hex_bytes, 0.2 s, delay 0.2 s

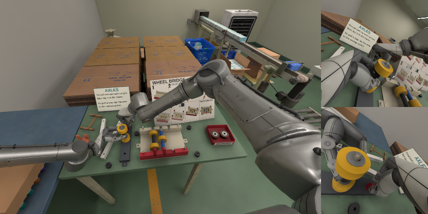R -204 613 484, 0 100 0, -95 0 31, 1, tips 16 35 135, 18 57 136, 7 47 79, -11 43 71. L -198 582 400, 85 40 33, 37 -1 -93, 12, tips 16 -36 134, 25 -64 136, 7 -65 135, -11 -47 60. Base. Camera 664, 0 69 72, 100 0 0

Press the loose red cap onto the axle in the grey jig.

7F87FF6CA800800800FFF7F97E08118008008008008017ED8008037DD800800800800800800FEA800800800800800800800800800800800800800800800
